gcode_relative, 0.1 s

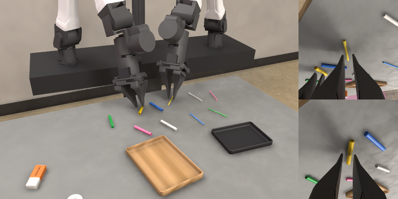R 367 -127 21, 40 3 -92, 48 84 24, 18. L 349 -14 19, 43 -33 -84, 61 80 0, 14. Camera 1084 -347 453, -82 29 -49, 33 95 1

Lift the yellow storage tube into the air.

T1 G91 G1 X0.2 Y0.2 Z-2.3
T2 G91 G1 X-0.4 Y0.4 Z-2.3
